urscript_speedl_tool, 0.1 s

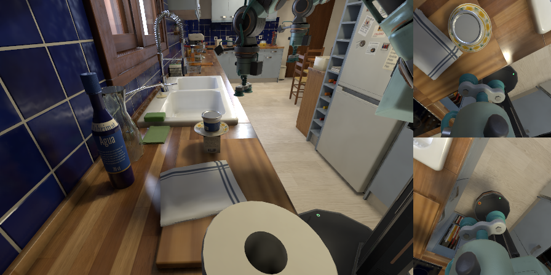R 362 123 841, 0 100 0, 69 0 72, 40. L 112 175 574, 0 100 0, 69 0 72, 40. Camera 410, -1 50 86, 100 2 0

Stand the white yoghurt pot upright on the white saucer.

speedl(in_tool([0.000, 0.000, 0.000, 0.00, 0.00, 0.00]), a=5) # right
rq_move(0) # right
speedl(in_tool([0.005, -0.008, 0.000, 0.00, 0.00, 0.00]), a=5) # left
rq_move(0) # left
